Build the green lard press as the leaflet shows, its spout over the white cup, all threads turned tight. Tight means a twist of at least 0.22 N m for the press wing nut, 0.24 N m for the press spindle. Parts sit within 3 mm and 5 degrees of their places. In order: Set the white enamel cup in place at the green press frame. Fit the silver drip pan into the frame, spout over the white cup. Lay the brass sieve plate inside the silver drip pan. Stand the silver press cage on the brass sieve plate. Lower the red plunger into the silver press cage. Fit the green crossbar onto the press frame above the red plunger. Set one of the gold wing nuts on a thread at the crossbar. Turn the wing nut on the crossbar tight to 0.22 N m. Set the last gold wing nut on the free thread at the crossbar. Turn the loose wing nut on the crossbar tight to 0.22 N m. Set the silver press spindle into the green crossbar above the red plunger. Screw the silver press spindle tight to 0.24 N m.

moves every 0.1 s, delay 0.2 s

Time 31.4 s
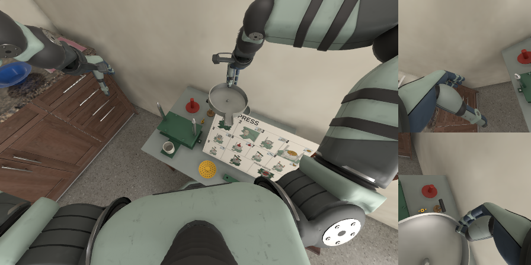C564 R527603354498596471509529595000t513534604i518543605m503543605r490539603e573526301 L422587340500600500514500401081t513510603i518411604m503411605r489410602e391529259 E492564

R454507500500512500500
R455509500500511501500m501487492r501498499
R457512500500510501500
R459516499500509500500e451514502
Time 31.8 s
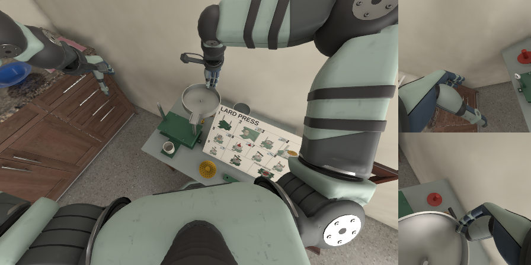C564 R506606355493596471526529592000t513534604i518543605m503543605r489536601e552527307 L423587340500600500514500401081t513510603i518411604m503411605r489410602e391529259 E492564

R464519499500508500500
R473521500500506501500
R482523500500505501500
R490522500500504501500
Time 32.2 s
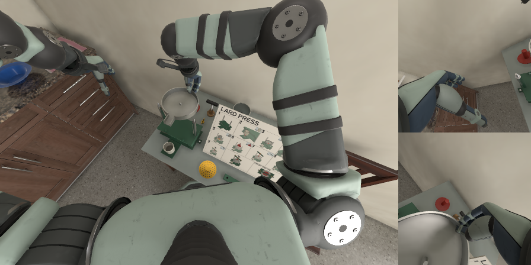C564 R488613355489596473539529587000t513534604i518543605m503542605r490536601e532534308 L423587340500600500514500401081t513510603i518411604m503411605r489410602e391529259 E492564

R496520499500503501500
R500514499
R501509498
R501504499m501486492r501499500
